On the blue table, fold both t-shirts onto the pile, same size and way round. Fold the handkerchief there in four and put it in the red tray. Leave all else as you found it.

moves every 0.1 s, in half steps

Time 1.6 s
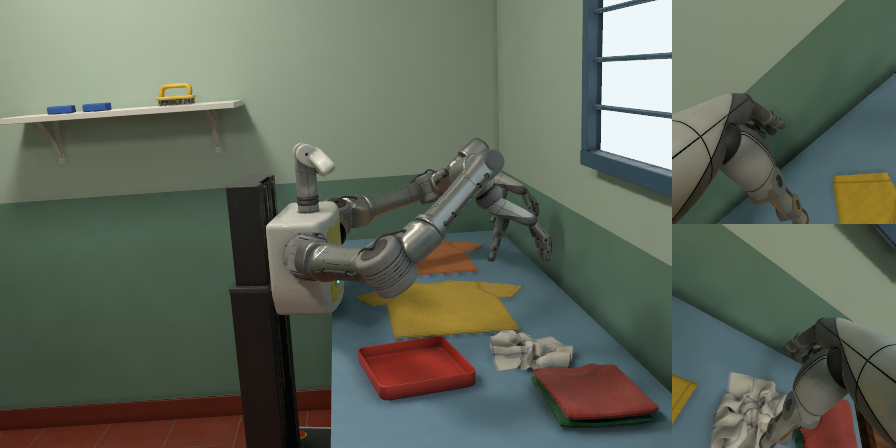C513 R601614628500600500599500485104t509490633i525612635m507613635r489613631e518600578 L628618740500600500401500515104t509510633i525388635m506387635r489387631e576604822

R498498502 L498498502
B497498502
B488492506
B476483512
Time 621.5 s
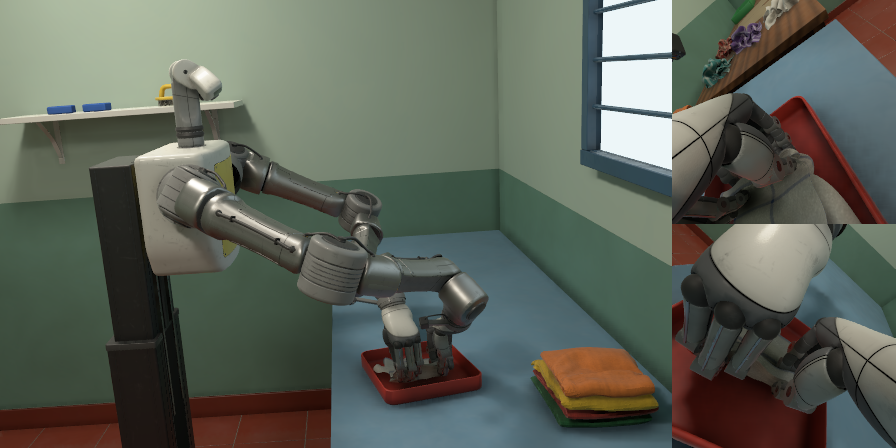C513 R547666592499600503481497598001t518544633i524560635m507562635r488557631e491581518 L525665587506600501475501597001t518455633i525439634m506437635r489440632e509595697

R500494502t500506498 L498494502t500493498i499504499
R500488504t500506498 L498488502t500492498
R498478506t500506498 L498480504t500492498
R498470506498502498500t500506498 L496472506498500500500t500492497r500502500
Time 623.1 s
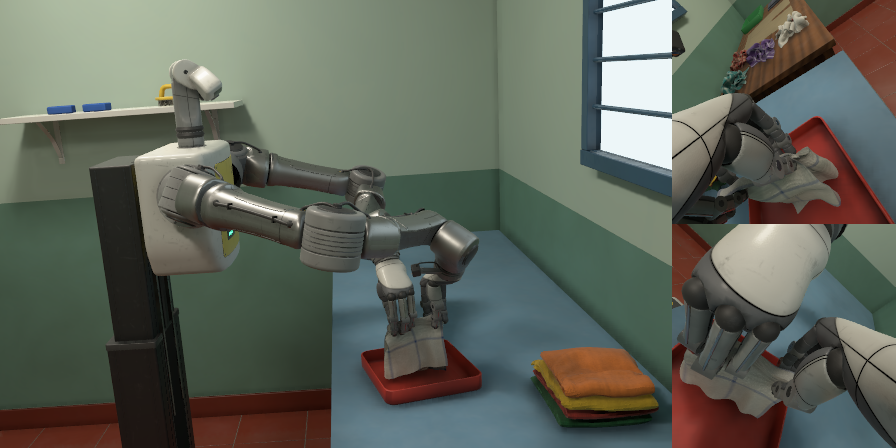C513 R546640599500600502482498598000t518544633i524561635m507561635r488557631e492567516 L523640594505600499475503597000t518455634i524439635m506438635r489442632e515579708

R495462522t500506498 L493462520t501491497
R495462522t500506498 L493464522t501491497
R495466522t500506498 L495466522t501491497e503466516
R495470520t500506498 L495470520t501491497
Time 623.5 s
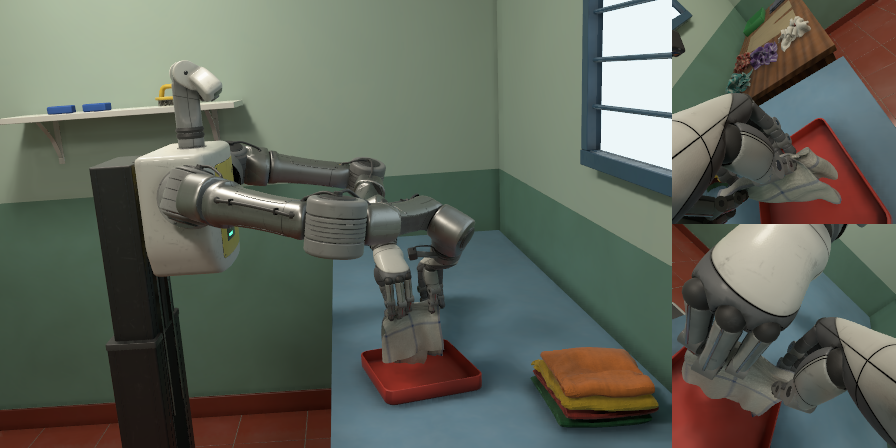C513 R545632603500600502482498598000t518544633i524561635m507561635r488557631e494562517 L522632598505600499475503597000t518455634i524439635m506438635r489442632e515573712

R495478516t500506498 L495476516t501491497
R497484512t500506498 L495484512t501491497
R498490508t500506498 L496490506t501491497
Rt500506498 Lt501491497
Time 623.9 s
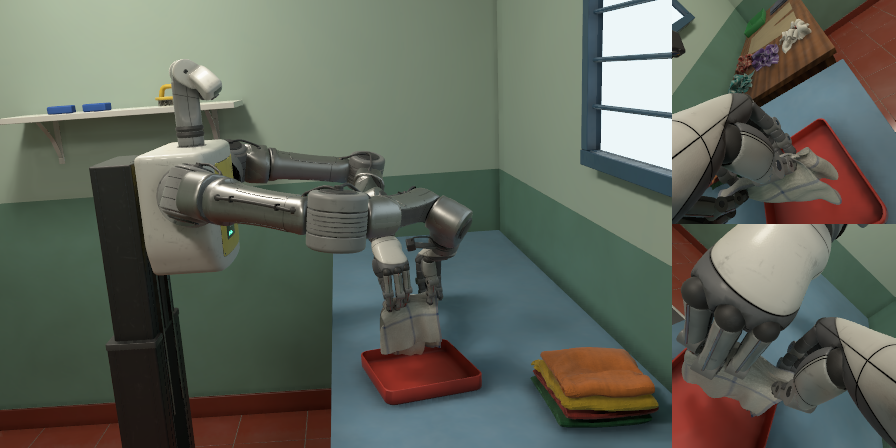C513 R544629605500600502482498598000t518544633i524561635m507561635r488557631e495560517 L522629601505600499475503597000t518455634i524439635m506438635r489442632e515570714

Rt500506498 L498498502t501491497
Rt500506498 Lt501491497
Rt500506498 Lt501491497
Rt500506498 Lt501491497 B502504500
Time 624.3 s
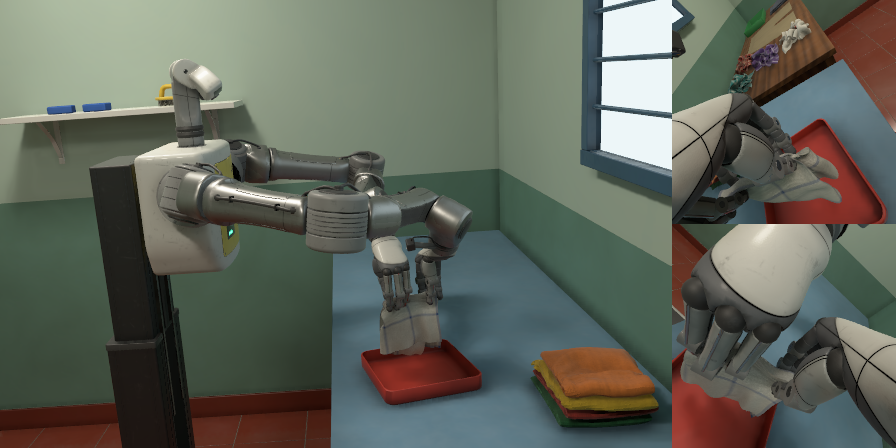C513 R544629605500600502482498598000t518544633i524561635m507561635r488557631e495560517 L522629601505600499475502597000t518455634i524439635m506438635r489442632e515569714

Rt500506498 Lt501491497 B508514500
R500498504t500506498 Lt501491497 B516526499
Rt500506498 Lt501491497 B523537499
Rt500506498 Lt501491497 B528545499
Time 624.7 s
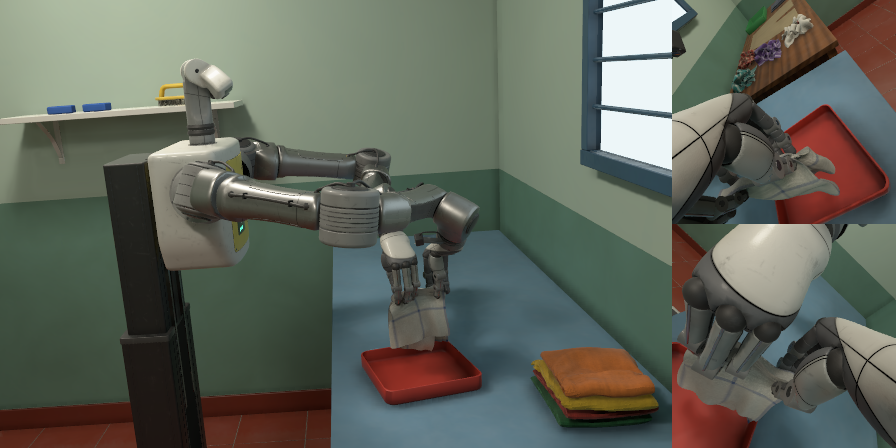C513 R552629617500600502482498598000t518544633i524561635m507561635r488557631e501560527 L529629612505600499475502597000t518455634i524439635m506438635r489442632e521569724

Rt500506498 Lt501491497 B531551499
Rt500506498 Lt501491497 B533553499
Rt500506498 Lt501491497 B532551499
Rt500506498 Lt501491497 B528546499
